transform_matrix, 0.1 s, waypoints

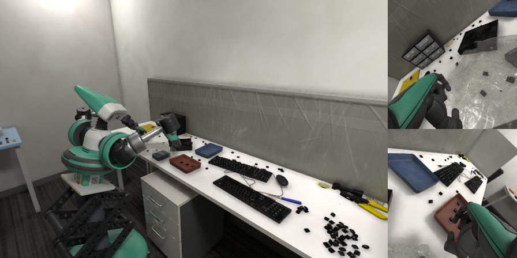R 552 -153 90, 1 0 -100, 14 -99 0, 10, tips 17 29 106, 17 65 108, 7 43 74, -10 40 66, -21 39 59. L 513 195 85, 0 -1 -100, -100 1 0, 28, tips 16 -17 107, 16 -76 108, 6 -43 75, -10 -40 66, -22 -39 59. Base. Camera -384 -1119 702, 72 61 -33, 64 -77 -1
right matrix: 0.990 0.137 0.010 0.552 0.137 -0.991 0.003 -0.153 0.011 -0.002 -1.000 0.090; gripper: 0.010; thumb: 0.017 0.029 0.106; index: 0.017 0.065 0.108; middle: 0.007 0.043 0.074; ring: -0.010 0.040 0.066; little: -0.021 0.039 0.059
left matrix: -0.008 -1.000 -0.002 0.513 -1.000 0.008 -0.007 0.195 0.007 0.002 -1.000 0.085; gripper: 0.028; thumb: 0.016 -0.017 0.107; index: 0.016 -0.076 0.108; middle: 0.006 -0.043 0.075; ring: -0.010 -0.040 0.066; little: -0.022 -0.039 0.059
base: 0.000 0.000 0.000

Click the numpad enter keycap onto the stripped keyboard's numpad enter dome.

right matrix: 0.989 0.145 0.011 0.552 0.145 -0.989 0.005 -0.153 0.012 -0.004 -1.000 0.090; gripper: 0.011; thumb: 0.017 0.028 0.107; index: 0.018 0.064 0.108; middle: 0.007 0.043 0.073; ring: -0.010 0.040 0.065; little: -0.022 0.039 0.059
left matrix: 0.002 -1.000 -0.003 0.513 -1.000 -0.002 0.000 0.193 0.000 0.003 -1.000 0.085; index: 0.017 -0.075 0.108; middle: 0.006 -0.043 0.074; little: -0.021 -0.039 0.058
base: 0.002 0.011 0.000
